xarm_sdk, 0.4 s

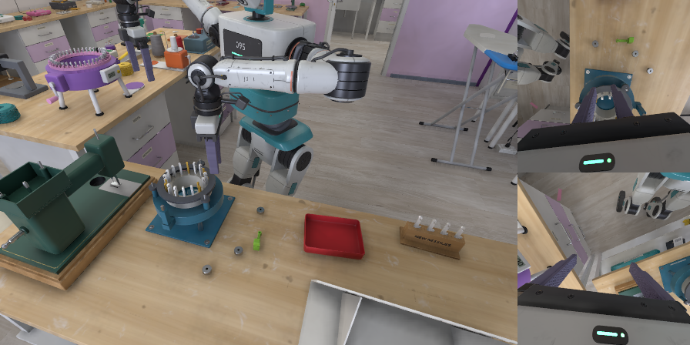R 375 -332 303, 0 0 -100, 0 100 0, 128. L 433 235 215, -1 0 -100, 68 73 0, 35. Base. Camera 744 759 685, -52 -57 -64, -75 66 2
right.set_servo_cartesian([375.2, -332.5, 303.0, -179.9, 0.0, -180.0])
right.set_gripper_position(850)
left.set_servo_cartesian([433.3, 235.2, 214.7, -179.8, -0.3, 137.3])
left.set_gripper_position(234)
base.move(0.0, 0.0, 0.0)

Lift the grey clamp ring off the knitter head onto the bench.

right.set_servo_cartesian([375.2, -332.5, 302.9, -180.0, 0.0, -180.0])
left.set_servo_cartesian([528.3, 165.7, 224.6, -179.9, 0.2, 141.7])
